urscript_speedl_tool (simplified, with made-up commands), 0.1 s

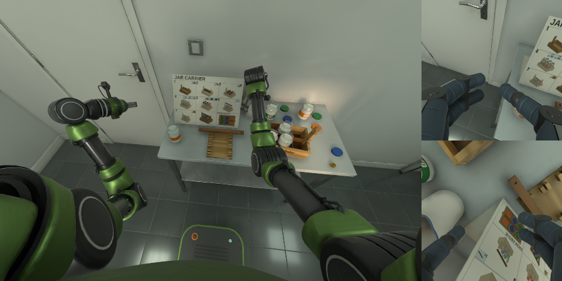R 212 591 642, -6 99 10, -66 3 -75, 67, tips 0 -43 145, 12 41 146, -12 41 146. L -361 458 495, -12 64 76, 99 0 16, 18, tips 0 18 145, 12 -17 147, -12 -17 147. Base. Head 6 55. Camera 788, 0 83 57, 100 0 0

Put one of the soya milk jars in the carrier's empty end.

right: speedl(in_tool([-0.191, 0.198, 0.047, -0.12, 0.01, -0.53]), a=5)
right: rq_move(119)
right: set_thumb([0.000, 0.000, 0.000])
right: set_index([0.000, 0.000, 0.000])
right: set_middle([0.000, 0.000, 0.000])
left: speedl(in_tool([0.000, 0.000, 0.000, 0.00, 0.00, 0.00]), a=5)
left: rq_move(219)
left: set_thumb([0.000, 0.000, 0.000])
left: set_index([0.000, 0.000, 0.000])
left: set_middle([0.000, 0.000, 0.000])
set_base([0.000, 0.000, 0.00])
set_head([0.00, 0.00])
